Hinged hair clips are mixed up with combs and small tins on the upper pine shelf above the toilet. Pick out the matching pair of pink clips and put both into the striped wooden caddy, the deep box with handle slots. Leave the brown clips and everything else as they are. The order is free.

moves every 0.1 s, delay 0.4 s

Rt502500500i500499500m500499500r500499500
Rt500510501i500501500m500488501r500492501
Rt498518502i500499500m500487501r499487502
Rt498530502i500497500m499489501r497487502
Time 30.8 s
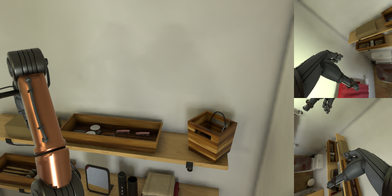C526 R415600421500600499446500584081t513490603i518589604m503590605r489590602e450618368 L362600416499600500554500416081t513510603i518411604m503411605r489410602e364619357

Rt499529499m499487499r497487501
Rt502528497i500496501m500487499r499487500
Rt503525495i500494501m501487498r500487499
Rt503521495m501488497r501487498
Rm501488496r501488498
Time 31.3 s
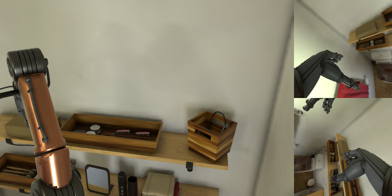C526 R416600421500600499446500584063t512507606i518587605m503578606r488578604e450618368 L362600415499600500554500416081t513510603i518411604m503411605r489410602e364619357

Ri500498500m501488496r502488497
Rm500489495r502488496
Rm500489494r502489495
Rm500490494r502489495
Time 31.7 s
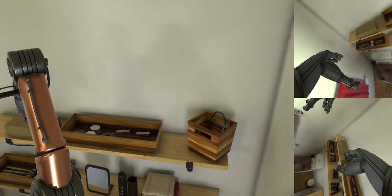C526 R416600421500600499446500584020t514539602i518581605m503562604r487562603e450618368 L362600415499600500554500416081t513510603i518411604m503411605r489410602e364619357

Rm500490493r501490494
R500497500m500491493r501490494e500497500 L500497500e500497500
R500490500m501491493r501491493e500490500 L500490500e500490500
R500483500m501492492r501491492e500484500 L500483500e500483500
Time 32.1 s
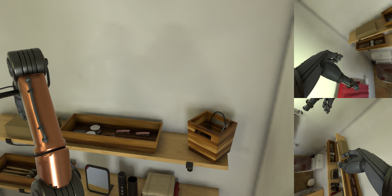C526 R416600421500600499446500584005t515546600i518579605m504548598r489547599e450618368 L362600415499600500554500416081t513510603i518411604m503411605r489410602e364619357

R500482500m500493492r501492492e501481499 L500481500e500481499
R500486499m500493492r501492492e501485499 L500485500e500485499
R500493499m500493491r501493491e500493499 Le500493500
Rm500494491r501494491
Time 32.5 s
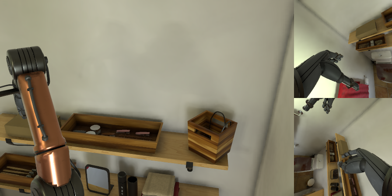C526 R416598421500600499446500584000t515546600i518579605m504537591r491535591e450617368 L362599415499600500554500416081t513510603i518411604m503411605r489410602e364618357

Rm500494491r501494491
Rm500495491r501496492
Rm500496491r500498494 L500499500
R500500501m500498496r500500498
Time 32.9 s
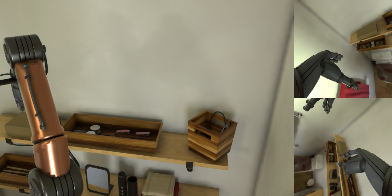C526 R416592421500600499446500584000t516546600i518579605m504530583r492525581e450611367 L362592416499600500554500416081t513510603i518411604m503411605r489410602e364611357

R503503504500501500500m500498496r500500498
R507507509500503500500m500498496
R514514517501505500500r500500498
R520521525502507500500
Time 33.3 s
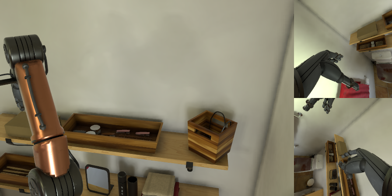C526 R415592421500600499446500584000t516545600i518579605m504525575r493519570e450611368 L362593415499600500554500416081t513510603i518411604m503411605r489410602e364612358

R524526531502508500500r500501499
R526529534502509500500r500501499
R527530535502510500500m500499496r500501499
R527530536502510500500r500500498
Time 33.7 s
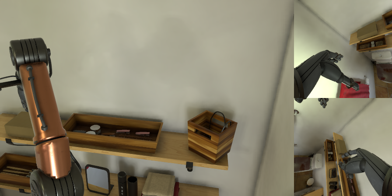C526 R419596425500600500450500586000t516545600i518579605m504525574r493519568e452612366 L361592415499600500554500416081t513510603i518411604m503411605r489410602e364612358

R526529535502510500500r500500498
R527529536502510500500m500499496r500500498
R527529536502510500500
R527530536502510500500r500501498
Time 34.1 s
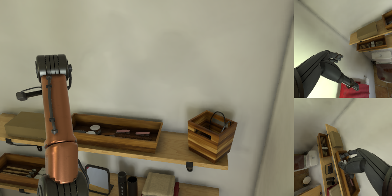C526 R430609440500600502462498592000t516545600i518579605m504525573r493520567e455614362 L362592415499600500554500416081t513510603i518411604m503411605r489410602e364612358

R526530535502510500500m501499496
R527530535502510500500
R527529535503510500500r500501498
R526529536503510500500
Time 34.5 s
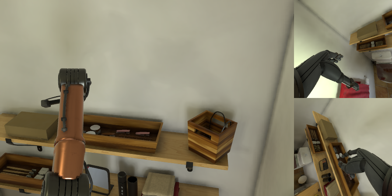C526 R442622455500600505476496597000t516545600i518579605m504525572r493520565e456614363 L362592415499600500554500416081t513510603i518411604m503411605r489410602e364612358

R526529535502510500500
R527530535502510500500r500501498
R527530536502510500500
R526530536502510500500
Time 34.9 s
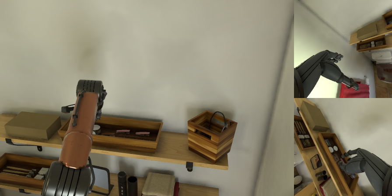C526 R454635470501600507490493599000t516545600i518579605m505525571r493521563e455612369 L362592416499600500554500416081t513510603i518411604m503411605r489410602e364612358

R526530536502510500500r500501498
R526529534502510500500
R525527532503509500500
R522524529502508500500r500501499
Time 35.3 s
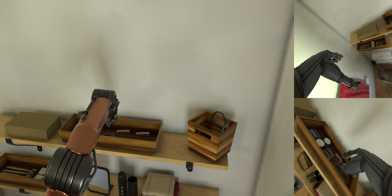C526 R466648486502600510505490599000t516545600i518579605m505525571r493522560e454612381 L362592416499600500554500416081t513510603i518411604m503411605r489410602e364612358

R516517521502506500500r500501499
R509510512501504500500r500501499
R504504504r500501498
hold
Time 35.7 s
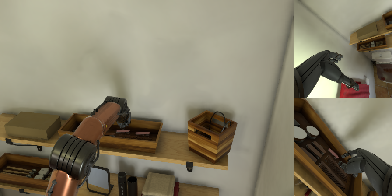C526 R477661500503599512520488597000t516545600i518579605m505525571r493523558e453613396 L362592416499600500554500416081t513510603i518411604m503411605r489410602e364612358

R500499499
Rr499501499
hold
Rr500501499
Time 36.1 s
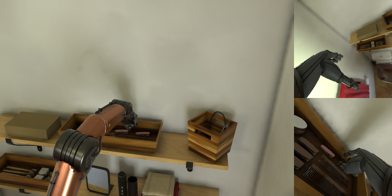C526 R482666507503599513526487596000t516545600i518579605m505525571r493525557e453615404 L362593416499600500554500416081t513510603i518411604m503411605r489410602e364612358

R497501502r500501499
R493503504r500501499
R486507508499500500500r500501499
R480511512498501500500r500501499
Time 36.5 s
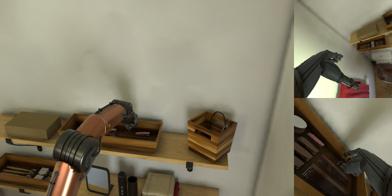C526 R482666507504599513526486596000t516545600i518579605m505525571r492526555e453615404 L362592415499600500554500416081t513510603i518411604m503411605r489410602e364612358

R476512514498501501500r500501499
R475512513r500501499
R477510510r500501499
R480508506r500501499
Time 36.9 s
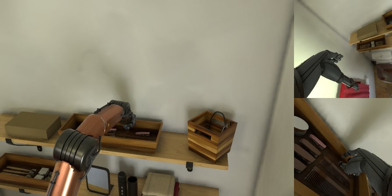C526 R479668509504599513526487596000t516545600i518579605m505525571r492527554e452615405 L362592415499600500554500416081t513510603i518411604m503411605r489410602e364612358

R483505503501500499500r500501499
R485504502502500499500i500502499m500499496r500501499
R488502502
R490501502501500500500r500501499
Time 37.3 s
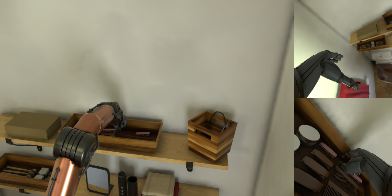C526 R469673514503599511527489596000t516545600i518578606m505525571r492528553e450617410 L362593416499600500554500416081t513510603i518411604m503411605r489410602e364612358

R492501502501500500500i501502500
Ri501500500
Ri501499501r499501499
hold
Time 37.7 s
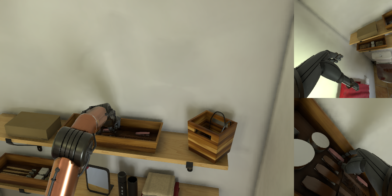C526 R463675516504599513526487596000t516545600i517578605m505525570r492529551e449616410 L362592415499600500554500416081t513510603i518411604m503411605r489410602e364612358

Ri500500501
Rt500505497i500494501r500501499
hold
Rt500504497i501495500
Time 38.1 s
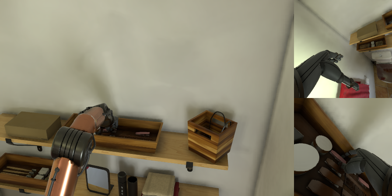C526 R461675516504599513526486595000t516546600i518577605m504525570r492530551e449616410 L362592415499600500554500416081t513510603i518411604m503411605r489410602e364612358

Rt500504497i501497500
Rt499505496
Rt499506495
Rt498507495
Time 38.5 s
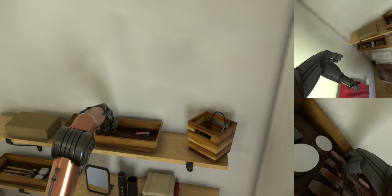C526 R461675516504599513526486595000t517548598i518573607m504525570r491532549e449616410 L362592416499600500554500416081t513510603i518411604m503411605r489410602e364612358

Rt498507496
hold
hold
R501494499
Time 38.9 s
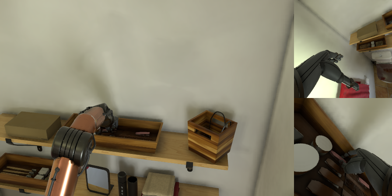C526 R461675516504599513526486595000t517550596i519573606m504525569r492532549e449616410 L362592416499600500554500416081t513510603i518411604m503411605r489410602e364612358

R503487497500500499500
R509480495500500498500
R516476493500499497500
R525473490500499495500
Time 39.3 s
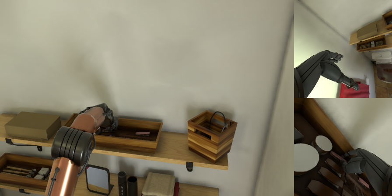C526 R461675516504599513526486595000t516552595i519574606m505525569r492532549e449616410 L362592416499600500554500416081t513510603i518411604m503411605r489410602e364612358

R532473488500498493500
R539473487500498492500
R542474486500498491500
R544475486500498491500
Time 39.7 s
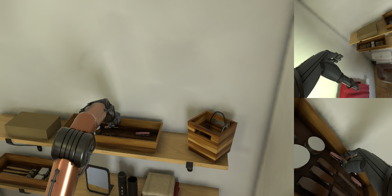C526 R465668514506599513526485596000t515552595i520574606m505525569r492532549e450616408 L361593416499600500554500416081t513510603i518411604m503411605r489410602e364612358

R545476486500498490500
R545477486500498490500
R545477485500498490500
R545478485500498490500
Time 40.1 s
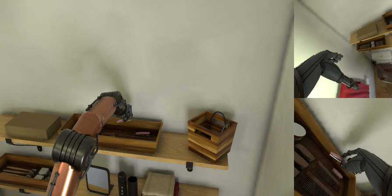C526 R481656509517598514521483596000t515553595i520574606m505525569r492532549e452615403 L362592416499600500554500416081t513510603i518411604m503411605r489410602e364612358

R546479486500498490500
R546480486500498490500
R546481485500498489500
R546482485500497489500
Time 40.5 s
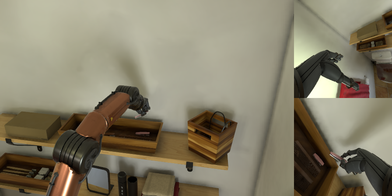C526 R501646503531594514515480597000t515553595i520574606m505525569r492532549e453615402 L362592416499600500554500416081t513510603i518411604m503411605r489410602e364612358

R547484485499497489500
R548487484499497489500
R548491484499497489500
R548496484498497488500
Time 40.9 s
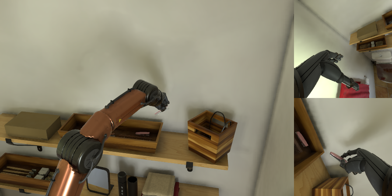C526 R521637496544588515509479597000t515553595i520574606m505525569r492532549e455617405 L362592416499600500554500416081t513510603i518411604m503411605r489410602e364612358

R548501484497496488500
R544506485497496489500
R538509486498497491500
R526508490498498494500
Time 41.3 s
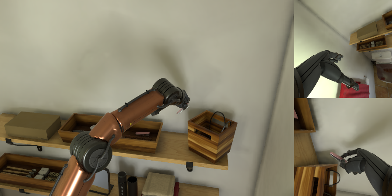C526 R542631489557581516501480598000t515553595i520574606m505525569r492532549e462623412 L362592416499600500554500416081t513510603i518411604m503411605r489410602e364612358

R515506493499499496500
R507503497
R501500499500500499500
hold
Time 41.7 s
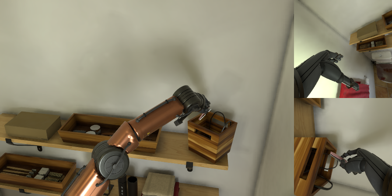C526 R562633482568572516493485599000t515553595i520574606m505525569r492532549e474632415 L362592416499600500554500416081t513510603i518411604m503411605r489410602e364612358

hold
R503505502500499499500
R506512505499498499500
R509520508498498498500
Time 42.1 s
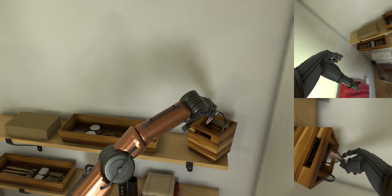C526 R566635480570569516492486599000t515553595i520574606m505525569r492532549e477635414 L362592415499600500554500416081t513510603i518411604m503411605r489410602e364612358

R512526511498497497500
R513529512498497498500
R512529510498497498500
R509524507498497498500
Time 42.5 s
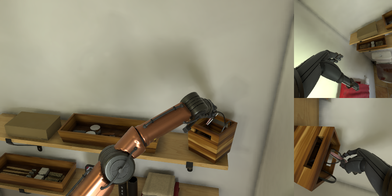C526 R567637481571569516490487599000t515553595i520574606m505525569r492532549e478636415 L362592415499600500554500416081t513510603i518411604m503411605r489410602e364612358

R505516504498497499500
R502507502
R500502500
hold
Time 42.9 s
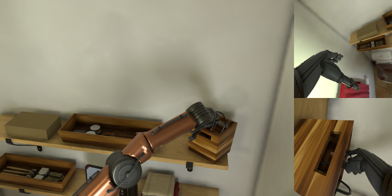C526 R572649486572567517485490598000t515553595i520574606m505525569r492532549e482643417 L362593416499600500554500416081t513510603i518411604m503411605r489410602e364612358

hold
Rt495492505i500503500m500499497
Rt494489506i499505500
Rt495488506i499506499
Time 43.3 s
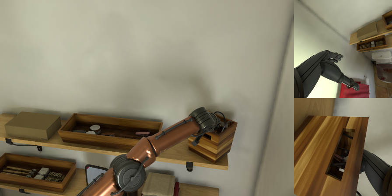C526 R574654487572567518483492598000t515553595i520574606m505525569r492532549e485646418 L362592416499600500554500416081t513510603i518411604m503411605r489410602e364612358

Rt498493503i499503499m500500497
Rt500496501i499502499
Rt501498501i499499500
Rt501501499
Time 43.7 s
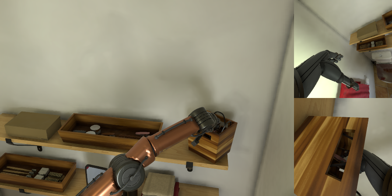C526 R574654487572567518483492598000t513547598i519577606m504525568r492532549e485646418 L362592416499600500554500416081t513510603i518411604m503411605r489410602e364612358

Rt500503499m501500498
Rt500503498
hold
Rm500500498
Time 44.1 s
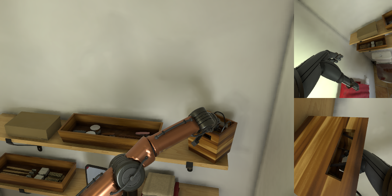C526 R574654487572567518483492598000t515542601i518580605m504525566r492532549e485646418 L362592416499600500554500416081t513510603i518411604m503411605r489410602e364612358

Rt499501500
R499499500t499501500
R497494498501501501500
R494488496
R488479493501502502500
R481474491502504504500
R471471491503505506500
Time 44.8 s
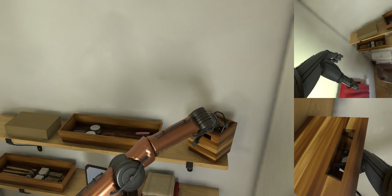C526 R574654487572567518483492598000t516545600i518579606m504525566r492532549e484646418 L362592416499600500554500416081t513510603i518411604m503411605r489410602e364612358

R462474492503505507500
R455482496503505509500
R451490501503506512500m500500498
R452499506503506514500
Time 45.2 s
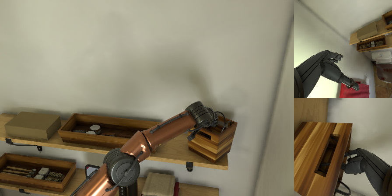C526 R569646485571569517487489599000t516545600i518579606m504525566r492532549e479638416 L362592416499600500554500416081t513510603i518411604m503411605r489410602e364612358

R454506511502505515500
R455512516501504517500 L501500500
R456517519501505518500m501500498
R458522521501505519500
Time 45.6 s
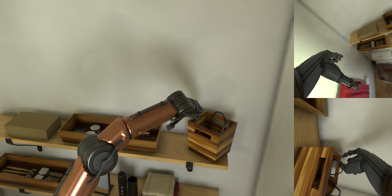C526 R550638484562577515496483599000t516545600i518579606m504525566r492532549e464622410 L361592415499600500554500416081t513510603i518411604m503411605r489410602e364612358

R460526522500504518500
R463531521500504518500
R467534520501504517500
R472534519501504516500
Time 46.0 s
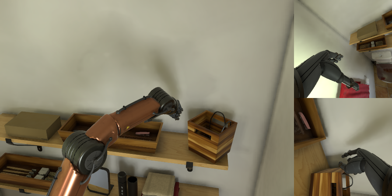C526 R530644490543589514508481598000t516545600i518579606m504526565r492532549e457617405 L362593415499600500554500416081t513510603i518411604m503411605r489410602e364612358

R476531516501503514500
R483524511500502510500
R491514506500501506500
R496506503
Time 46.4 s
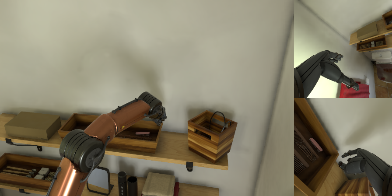C526 R513657500519597513519483597000t516545600i518579606m505526565r492532549e456618407 L361593416499600500554500416081t513510603i518411604m503411605r489410602e364612358

hold
R500500499
hold
R500500500
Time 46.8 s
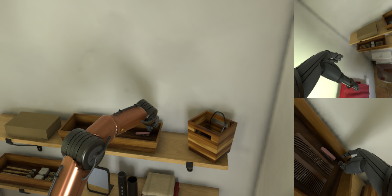C526 R505668505504599513525486596000t516545600i518579606m505526565r492532549e456619411 L362593416499600500554500416081t513510603i518411604m503411605r489410602e364612358

R500505501500501500500
R500511502
R497515503
R494515504
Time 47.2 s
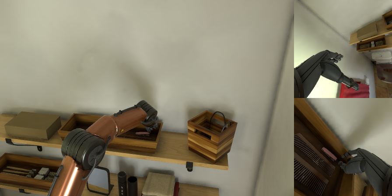C526 R504668505504599513525486596000t516545600i518579606m505526565r492532549e456619411 L362593415499600500554500416081t513510603i518411604m503411605r489410602e364612358

R491510504
R489504502
R489501502i500502499
R490501502
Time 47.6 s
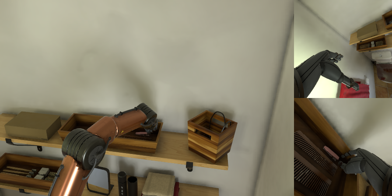C526 R504673506504599513526486596000t516545600i518579606m505526565r492532549e456620412 L362593416499600500554500416081t513510603i518411604m503411605r489410602e364612358

R495500501i500502499
Ri501502499
R500500500i501503500
hold
